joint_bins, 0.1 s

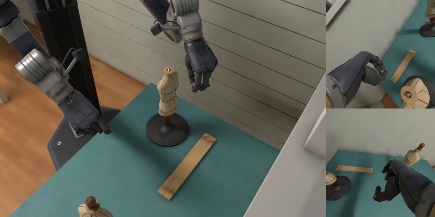R joints -37 30 35 110 7 -98 6, 492 -57 272, -4 42 -91, 100 9 0, 30, tips 16 16 107, 16 78 108, 6 44 74, -10 40 66, -22 40 59. L joints 41 45 -42 108 29 -100 15, 515 235 302, 1 0 -100, -100 6 -1, 13, tips 15 -33 124, 24 -61 125, 6 -62 125, -10 -43 56, -22 -42 51. Torso joints 606. Base. Camera 1048 -194 989, -55 33 -77, 51 86 1

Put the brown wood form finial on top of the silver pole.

128 128 128 128 128 128 128 80 128 128 128 128 128 128 128 128 128 128 128 128 128 128 128 129 133 128 141 130 112 142 0 128 128 128 128 128 128 128 128 128 128 128 128 128 128 128 128 128 128 128
